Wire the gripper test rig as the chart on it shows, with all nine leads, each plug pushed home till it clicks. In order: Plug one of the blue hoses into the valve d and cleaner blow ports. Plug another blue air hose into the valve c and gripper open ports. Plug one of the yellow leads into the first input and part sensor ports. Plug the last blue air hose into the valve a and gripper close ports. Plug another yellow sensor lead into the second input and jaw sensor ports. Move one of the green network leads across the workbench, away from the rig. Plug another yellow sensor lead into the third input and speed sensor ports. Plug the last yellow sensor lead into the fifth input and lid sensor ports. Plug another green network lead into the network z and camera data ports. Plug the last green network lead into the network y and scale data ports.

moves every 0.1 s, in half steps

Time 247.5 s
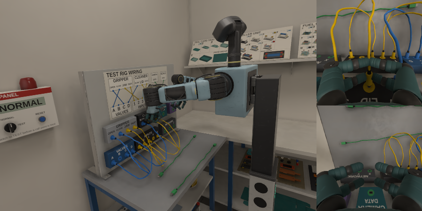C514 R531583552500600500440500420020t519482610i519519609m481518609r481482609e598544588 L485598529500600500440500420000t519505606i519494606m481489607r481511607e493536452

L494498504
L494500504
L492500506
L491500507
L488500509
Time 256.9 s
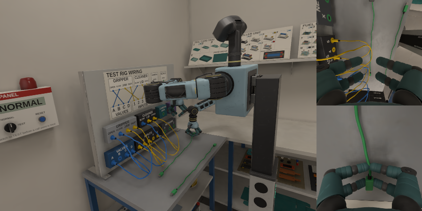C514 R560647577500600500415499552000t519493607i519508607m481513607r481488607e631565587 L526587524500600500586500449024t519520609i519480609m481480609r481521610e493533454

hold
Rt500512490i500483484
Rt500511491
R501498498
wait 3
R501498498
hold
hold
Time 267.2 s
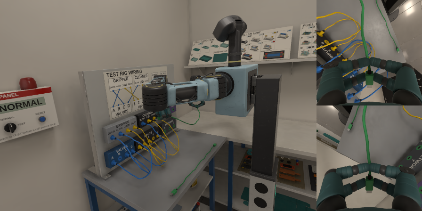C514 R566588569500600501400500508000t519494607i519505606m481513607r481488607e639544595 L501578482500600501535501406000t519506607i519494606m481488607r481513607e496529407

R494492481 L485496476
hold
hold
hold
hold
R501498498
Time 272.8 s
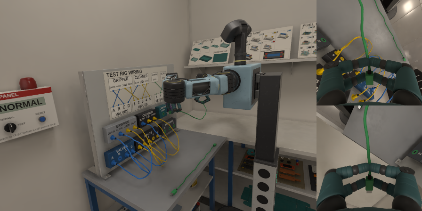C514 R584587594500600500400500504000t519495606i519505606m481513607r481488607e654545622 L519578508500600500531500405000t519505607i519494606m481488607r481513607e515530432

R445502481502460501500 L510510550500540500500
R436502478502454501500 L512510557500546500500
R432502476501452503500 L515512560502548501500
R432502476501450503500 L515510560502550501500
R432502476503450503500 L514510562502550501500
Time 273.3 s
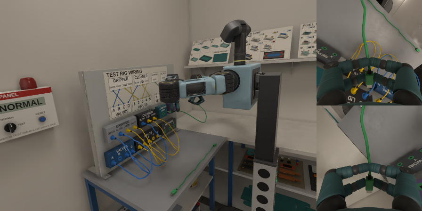C514 R570588590500600501404500471000t519495606i519505606m481513607r481488607e640548621 L521580521500600500498500400000t519505607i519494606m481488607r481513607e511531444

R432502476503450503500 L514510562502550501500
R431502478503450503500 L514512562502550501500
R431502480501450503500 L512512562502550501500
R431502480501450503500 L510510563502548501500
R431502480503450503500 L510510563502548501500e498502565
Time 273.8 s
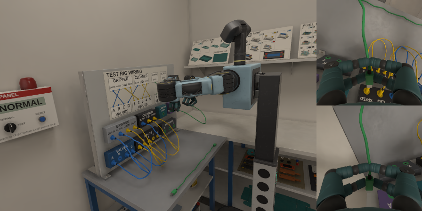C514 R555589586498600502420500440000t519495606i519505606m481513607r481488607e626548617 L523583533501600500464500407000t519505607i519495606m481488607r481513607e509533457

R431506480503450503500 L511510561502548501500i500516485e502498568
R438530483503454503500 L510510556502544501500
R448560486504460506500 L509508548502538501500
R465596490506472506500 L506504532502526501500
R483622494507484509500
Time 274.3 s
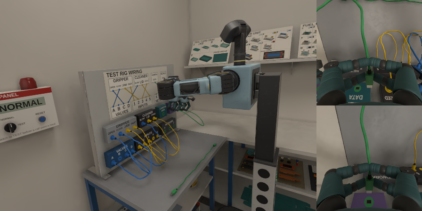C514 R544599583496600504440501420000t519495607i519505606m481513607r481488607e616550612 L524585543501600500441500419000t519505607i519495606m481488607r481513607e509533468

R497636497507492509500
R503642499507496511500e515548486
R502642501505498510500
R498636506505498510500
R483610517504498508500
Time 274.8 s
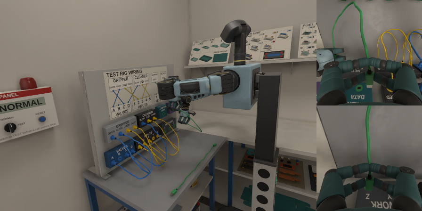C514 R543627583491599508442501418000t519495607i519505606m481513607r481488607e618560608 L524585544500600500440501420000t519505607i519495606m481488607r481513607e509533468

R471580528
R464548532
R466528531
R476514521
hold
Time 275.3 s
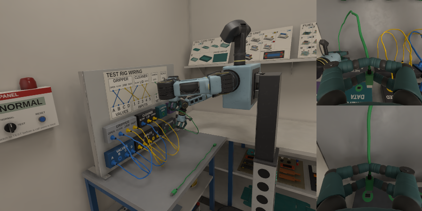C514 R536636589489599508443501418000t519495607i519505606m481513607r481488607e614563604 L524585544500600500440501420000t519505607i519495606m481488607r481513607e509533468

hold
hold
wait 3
R504500501
L504498501
hold
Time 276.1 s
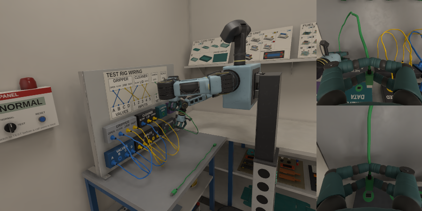C514 R536636590489599508443500418000t519494607i519505606m481513607r481488607e614563604 L524585544500600500440501420000t519505607i519495606m481488607r481513607e509533468

hold
hold
hold
hold
hold
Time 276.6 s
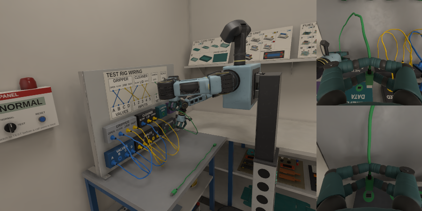C514 R536636590489599508443500418000t519494607i519505606m481513607r481488607e614563604 L524585544500600501440501420000t519505607i519495606m481488607r481513607e510533469

R499498502
R494498504
R491498507
R490500509500502500500
R490500509
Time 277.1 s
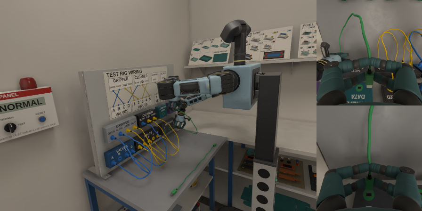C514 R534636591489599508442500418000t519494607i519505606m481513607r481488607e613563603 L524585544500600500440501420000t519505607i519495606m481488607r481513607e510533469

R490498509
R492498506
R494498506
R494498504
R496498505
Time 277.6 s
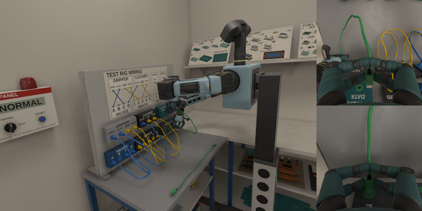C514 R532636592489599508442500419000t519494607i519505606m481513607r481488607e612563602 L524585544500600501440501420000t519505607i519495606m481488607r481513607e510533469

R496494505
R496492505
R496492505
hold
Rm500480483
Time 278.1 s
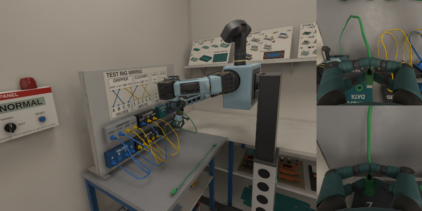C514 R532636593489599508442500419000t519494607i519505606m481513607r481488607e611562602 L524585544500600501440501420000t519505607i519495606m481488607r481513607e510533469

hold
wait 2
R500496500
R497496501
R494496504
R491498507
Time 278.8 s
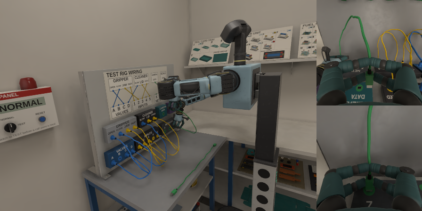C514 R532635593489599508442500419000t519494607i519505606m481513608r481487608e611562602 L524585544500600501440501420000t519505607i519495606m481488607r481513607e510533469

R488498509
R488498511
R485496514
R484498516
R482498515
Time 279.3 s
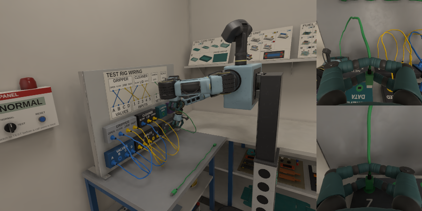C514 R530635594489599508442500419000t519494607i519505606m481513608r481487608e609562601 L525584544500600501440501420000t519505607i519495606m481488607r481513607e510533469

R485500512
hold
R488498511
hold
hold
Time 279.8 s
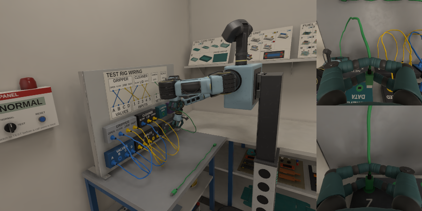C514 R530635594489599509442500419000t519494607i519505606m481513608r481487608e609562600 L525584544500600501440501420000t519505607i519495606m481488607r481513607e510533469

R497498503t500510491i500485486m500481483r500518484
R505498498500500500500t500503496i500493493m500488491r500511491
Rt500492501i500506501m500500499r500500499
R505498498t500487502i500513503m500506501r500494501
Rt500487503i500515504m500507501r500494501
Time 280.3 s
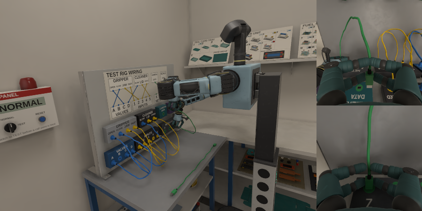C514 R530635594488599509442500419011t519485608i519512607m481516608r481484608e610562601 L524585544501600500440501420000t519505607i519495606m481488607r481513607e509533469

R506494496t500491502i500514503m500507501r500494501
R512478491t500497501i500506501m500503501r500497501
R520462484i500501500r500499500
R545460467499502497500t500501500i500498500m500499500r500501500
R568462452496502492500e536490531 L503500499
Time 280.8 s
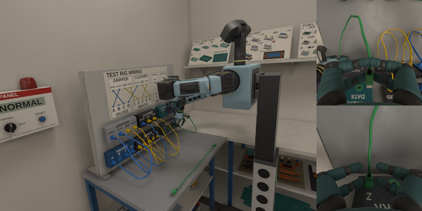C514 R533631592488599509442500419024t519480609i519520609m481520609r481480609e613561604 L524585544500600501440501420000t519505607i519495606m481488607r481513607e509533469

R566446451491504488500
R552422461488504485500
R529394478489504488500
R515376488493502491500
R506366496
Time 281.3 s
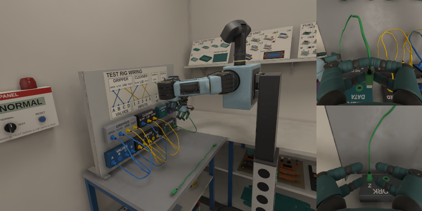C514 R542615585495600504440500420022t519481609i519519609m481519609r481481609e617556610 L524585544500600500440501420000t519505607i519495606m481488607r481513607e510533469

R505362498498500495500
R511362500498500495500
R523368502498500495500 L502500501
R553394506498500495500e523458525 L499506516
R581426511496500494500e550472532 L494516536
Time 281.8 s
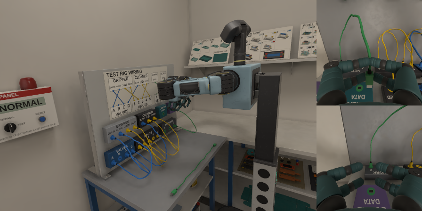C514 R547588586497600502440500420022t519481609i519519609m481519609r481481609e617547613 L524585545501600500440501420000t519505607i519495606m481488607r481513607e510533469

R590454515e564478535 L487530561497500501500
R580474513496500494500e558482529 L483544579
R552486510e535486516 L475554578
R527492503e516490508 L467558565
L463550544
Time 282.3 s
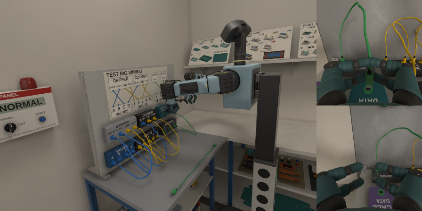C514 R559583588499600500440500420022t519481609i519519609m481519609r481481609e627544619 L519595559501600498440499420000t519505607i519495606m481488607r481513607e513536482

L466540531
L478524516
hold
R503500499
hold
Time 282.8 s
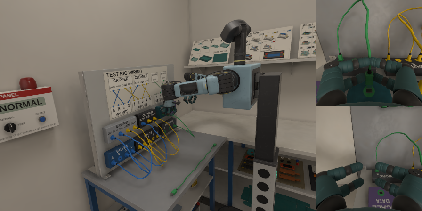C514 R559583588500600500440500420022t519481609i519519609m481519609r481481609e627543619 L515599563500600499440499420000t519505607i519495606m481488607r481513607e514538486

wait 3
L501498498
L497498501
L492498504
L489498507502500501500
L489498507
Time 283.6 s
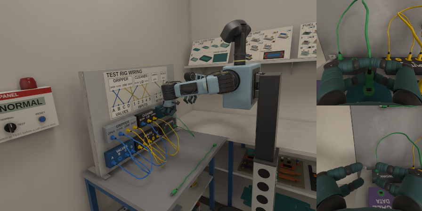C514 R559583588500600500440500420022t519481609i519519609m481519609r481481609e627543619 L514599563500600499440500420000t519505607i519495606m481488607r481513607e515538487

L491498507
L494500506
L494500504
L495500502
L494498504
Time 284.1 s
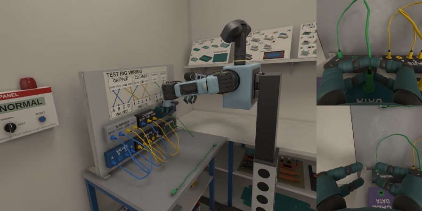C514 R559583588500600500440500420022t519481609i519519609m481519609r481481609e627543619 L512599565500600500440500420000t519505607i519495606m481488607r481513607e515538488

L492500504
L492500504
hold
hold
hold
hold
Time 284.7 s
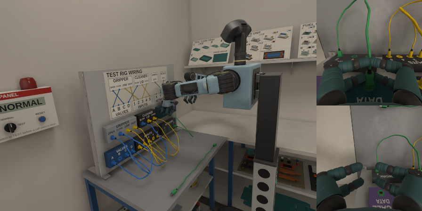C514 R559583588500600500440500420022t519481609i519519609m481519609r481481609e627543619 L512599565500600500440500420000t519505607i519495606m481488607r481513607e516538489

L497498501
L494498504
L492498506
L487500508
L486500510
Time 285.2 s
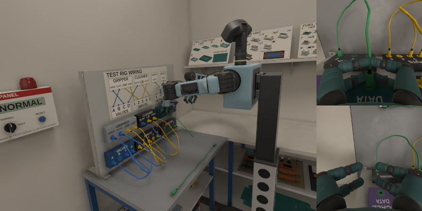C514 R559583588500600500440500420022t519481609i519519609m481519609r481481609e627543619 L511598566500600500440500420000t519506607i519495606m481488607r481513607e516538490

L483500511
L482500510
L484500509501500498500
L484500509
hold
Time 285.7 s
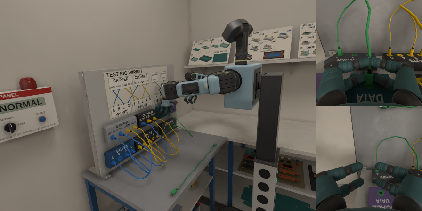C514 R559583587500600500440500420022t519481609i519519609m481519609r481481609e627543619 L510598567500600501440500420000t519506607i519495606m481488607r481513607e517538491

hold
hold
Rt500499500i500501500m500501500r500499500 L493500502
R497504503500502500500 L501500496500500500500t500494494i500510491m500514489r500485489
R500510494500508500500 L501498496t500505499i500497499m500502497r500497497
R509518480500516500500 L501498496t500513501i500487502m500493501r500506501
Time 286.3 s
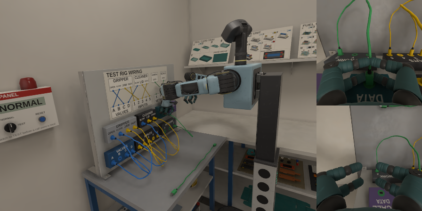C514 R559584588500600500439500421024t519480609i519520609m481520609r481480609e627543619 L510598566499600501440501420000t519507607i519494606m481487608r481514608e516538490

R520526460500528500500 Lt500514503i500485503m500492502r500507502
R529534449500538500500 L504494495t500511503i500486503m500492502r500507502
R534542440500546500500 L509476493t500504501i500494501m500496501r500504501
R534544438500548500500 L518456485m500499500r500501500
R534546438500550500500 L541444468e485474469
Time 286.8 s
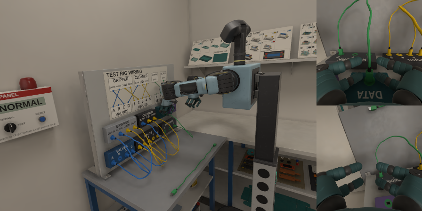C514 R564591579500600501421500439024t519480609i519520609m481520609r481480609e628548618 L511596566500600501440501420025t519521609i519479609m481479609r481521609e515537489

R532546439500548500500 L564446444
R532546439498550499500 L573458418500494500500
R532546439498548499500 L567474394499486497500
R532546439500550500500 L543492375499474497500
R532546439500548500500 L518508364499466497500
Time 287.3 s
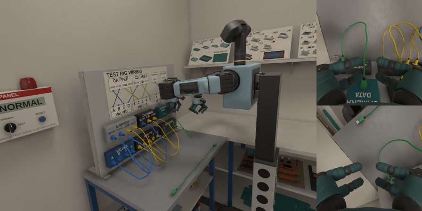C514 R570600567500600500405500469024t519480609i519520609m481520609r481480609e628555615 L523588551499600502445501417025t519520609i519479609m481480609r481520609e510534474

R531546441500550500500 L500518360499460497500
R531546441500548500500 L490522359497456497500e499502362
R531546443500550500500 L488524358497456497500e511498360
R532546444500548500500 L488524358496456499500
R532546445498550499500 L488524358496456499500
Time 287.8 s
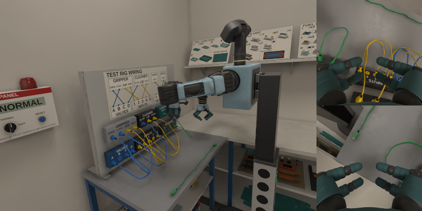C514 R576610556500600501400500503024t519480609i519520609m481520609r481480609e627563611 L521592523499600502470502405025t519520609i519479609m481480609r481520609e511535446

R532546445500548500500 L488524358498456499500
R532546445499550502500 L488524358498456499500
R534546446499548502500e504538472 L485524359498456499500
R533546448499550502500 L485524359498456499500
R535546449500548500500 L485524359498456499500
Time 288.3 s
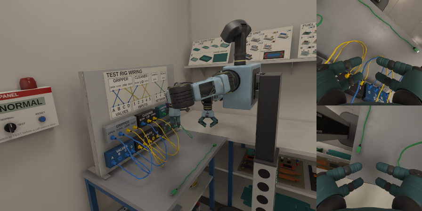C514 R582619545500600501407500536024t519480609i519520609m481520609r481480609e628572605 L518597495499600502500502400025t519520609i519479609m481480609r481520609e524533418

R532546450500548500500 L485524359498456499500
R532544452500546500500 L485524359496456499500
R528538461499540502500 L485522361498456499500
R523528470499530502500 L485522361498456499500e613472436
R514518484499518502500 L484522363498456499500
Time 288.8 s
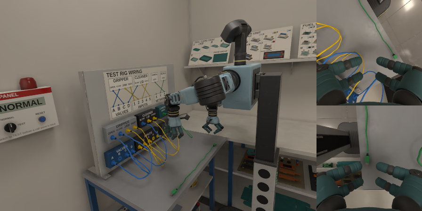C514 R587627536500600500422500562024t519480609i519520609m481520609r481480609e630579598 L515602467500600501530501405025t519520609i519479609m481480609r481520609e546526400

L484522363498456499500
L482522363498456499500
R503500499 L482526364498456499500
L484540376497456501500e555486487
L484558393497454501500e527498495
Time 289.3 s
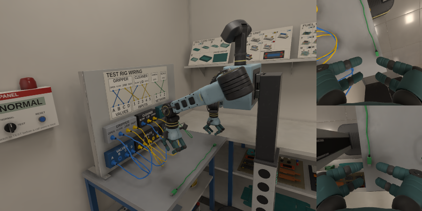C514 R588629535500600500424500565024t519480609i519520609m481520609r481480609e631580598 L511607440500600501558501418025t519520609i519479609m481480609r481520609e564521394

L488586424497454501500e494510500
L493604453497456501500e464518506
L496600480498464499500e452520509
L498580493497474501500e456522510
L500548500499484502500e472514507
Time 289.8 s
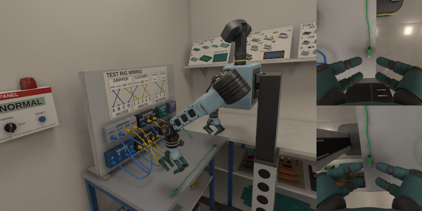C514 R588629535500600500424500565024t519480609i519520609m481520609r481480609e631580598 L509626430500600500578500437025t519520609i519479609m481480609r481520609e559524395

hold
L504506501
hold
hold
hold
hold
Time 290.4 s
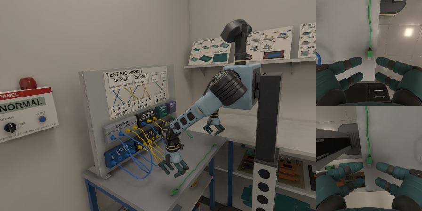C514 R588629535500600500424500565024t519480609i519520609m481520609r481480609e631580598 L509629430500600500580500440025t519520609i519479609m481480609r481520609e557525395

hold
L503498503
hold
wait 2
R500524500 L505522504500504500500
R499550497 L510548508500506500500
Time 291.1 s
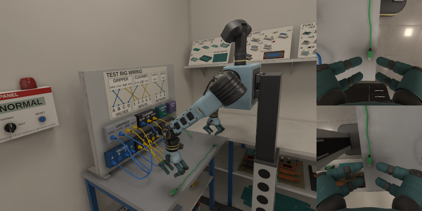C514 R588629535500600500424500565024t519480609i519520609m481520609r481480609e631580598 L509629430500600500580500440025t519520609i519479609m481480609r481520609e557525396

R496584494 L513584511500510500500
R492604493 L514604513500510500500
R494604494e503516480 L513604511500510500500
R497592497 L508588507
R503570499 L508566503
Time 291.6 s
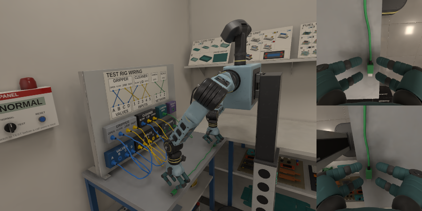C514 R586647534501600501424500565024t519480609i519520609m481520609r481480609e632583594 L511648432500600500576500435025t519520609i519479609m481480609r481520609e543531402

R504550499 L506546502
R504528499 L506526500
hold
hold
R502504501500502500500
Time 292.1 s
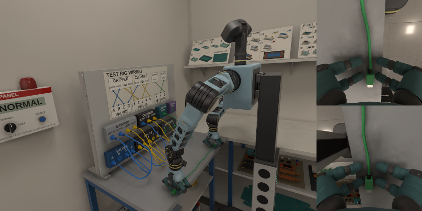C514 R587654533500600500424500565024t519480609i519520609m481520609r481480609e633584593 L511654432500600500576500435025t519520609i519479609m481480609r481520609e538533405

Li500501500
hold
Li500501501
Rt500505500i500495500m500495500r500505500 L502504501t500495501i500505501m500505501r500495501
R502506501
L502506501i500505500m500505500
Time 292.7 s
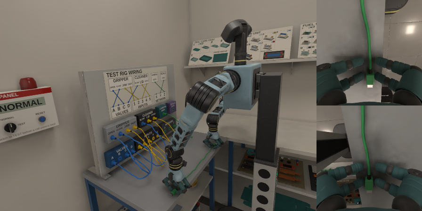C514 R586654533500600500424500565019t519482609i519518609m481518609r481482609e633585592 L511654433500600500576500435019t519518609i519482609m481482609r481518609e538533405

Rt500504501i500496501m500496501r500504501 Lt500495500i500505500m500505500r500495500
Rt500504501i500496501m500496501r500504501 Lt500495500i500505500m500505500r500495500
Rt500504501i500496501m500501501r500499501 Li500505500m500499500r500501500
R501506503t500505500i500495500 Lt500496501i500504501
Rt500505500i500495500 Lt500496501i500504501
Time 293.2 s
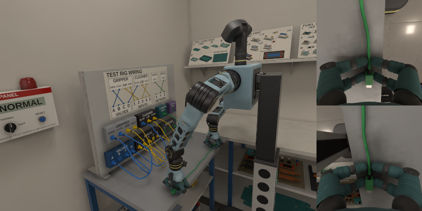C514 R587654533500600500424500565006t519489609i519512609m481515609r481486609e633585592 L511654433500600500576500435005t519510608i519490608m481486608r481515608e538533405

Rt500504501i500496501 Lt500496501i500504501m500499501r500501501
Rt500504501i500496501 Lt500496501i500504501
Rt500502498i500496497m500496498r500504498 Lt500498498i500504497m500504498r500496498
R501506503501500498500t500507493i500488490m500486491r500513491 Lt500492493i500513490m500513491r500487491
Rt500512489i500481482m500480484r500520484 Lt500488489i500519482m500520484r500480484
